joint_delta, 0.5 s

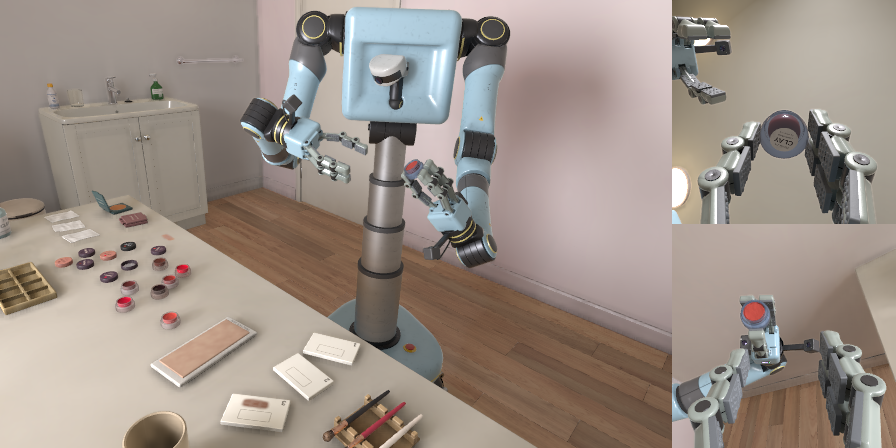R joints 24 11 99 76 -77 161, 560 -97 342, 39 89 -24, 72 -46 -53, 55. L joints 38 -7 32 -44 93 25, 575 21 330, 16 -64 75, 67 63 39, 37. Torso joints 502. Camera 1395 -77 579, -91 -6 -41, -8 100 3

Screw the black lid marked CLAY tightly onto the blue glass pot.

R446681521558490555500 L497500493513501600464
